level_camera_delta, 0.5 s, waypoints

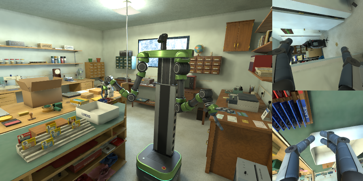R -386 456 1652, -5 95 -30, 82 -13 -56, 13, tips 0 -16 145, 12 14 147, -12 14 146. L 599 391 877, 31 31 -90, -10 95 29, 126, tips 0 75 145, 12 -74 147, -12 -74 147. Base. Camera 587, 0 22 98, 100 -1 0

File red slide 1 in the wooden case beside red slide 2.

R456485297503499500501t500500500i500500500m500501500 L500500500500500500500 B500500500
